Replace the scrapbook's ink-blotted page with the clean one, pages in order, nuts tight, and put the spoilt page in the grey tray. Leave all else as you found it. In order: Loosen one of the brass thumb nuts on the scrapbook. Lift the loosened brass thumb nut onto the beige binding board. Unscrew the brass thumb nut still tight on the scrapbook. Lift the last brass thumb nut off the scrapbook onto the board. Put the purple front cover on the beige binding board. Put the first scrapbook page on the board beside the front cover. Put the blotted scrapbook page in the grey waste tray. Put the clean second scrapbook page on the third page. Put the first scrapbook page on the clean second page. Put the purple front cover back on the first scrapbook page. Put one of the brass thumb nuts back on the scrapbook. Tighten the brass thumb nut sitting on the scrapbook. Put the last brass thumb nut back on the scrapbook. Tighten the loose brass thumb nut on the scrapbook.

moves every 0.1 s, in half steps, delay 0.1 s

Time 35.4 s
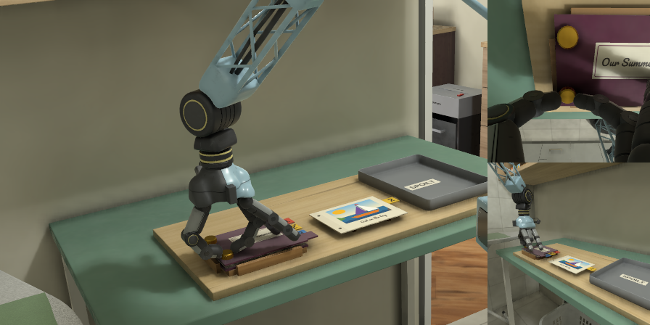C518 R479630515500600500588500547016t500478658i530617664m500517660r470626656e551486464

R500500496500392500500e515490541
R500502496498392499500
R500502496498392499500
R500502496498394499500
R500502496498394499500
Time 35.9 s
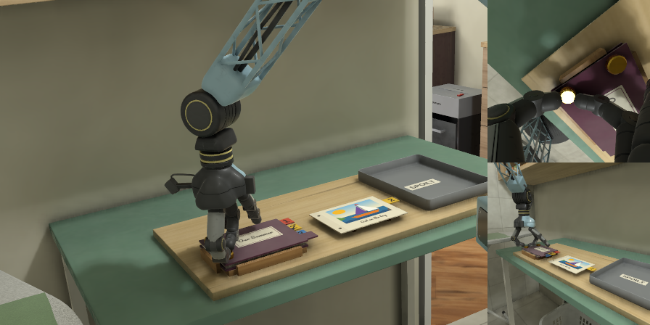C518 R478630515500600500514499599016t500478658i530617664m500518660r470626656e555483475

R500502496498392499500
R502502496497392501500
R502502496497392501500
R502502494498394499500
R502502494498392499500
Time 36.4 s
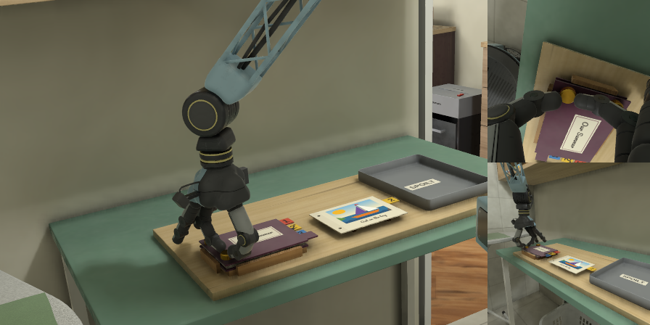C518 R478630515500600500428499570016t500478658i530617664m500518660r470626656e560483487

R504502495498392499500
R504502495498392499500
R506502496498394499500
R506502496498394499500e515508543
R505502498498392499500
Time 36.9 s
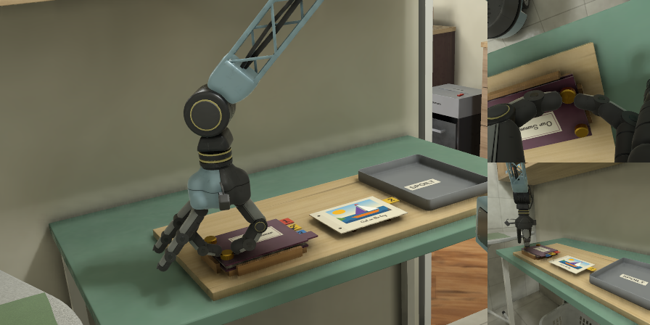C518 R478630515500600500401500483016t500478658i530617664m500518660r470626656e564484499

R505502498500392500500
R504502500500394500500
R504502500500396500500
R504502500499396497500
R504502502499398497500
